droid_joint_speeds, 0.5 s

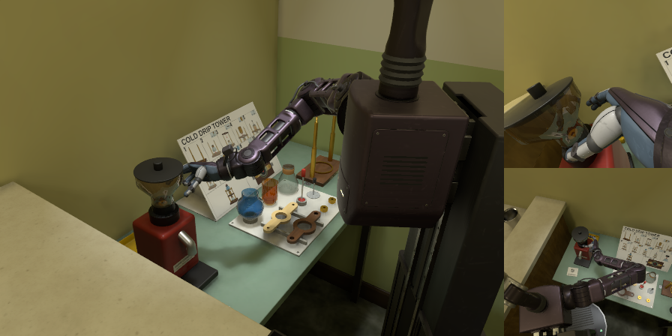R joints 29 72 -69 116 142 39 6, 497 -241 277, 65 67 -35, 72 -70 0, 76, tips 13 -5 104, 20 84 105, 5 84 105, -8 33 55, -18 33 50. Torso joints 782. Base. Camera 241 658 860, 6 -86 -50, -100 -7 0

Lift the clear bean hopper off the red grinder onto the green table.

[0.13, -0.24, -0.03, -0.13, 0.18, 0.04, -0.23, 0.06, 0.000, 0.000, 0.000, 0.000, 0.000, 0.000, 0.000, 0.000, 0.000, 0.000, 0.000, 0.000, 0.000, 0.000, 0.000, 0.000, 0.000, 0.000, 0.000]
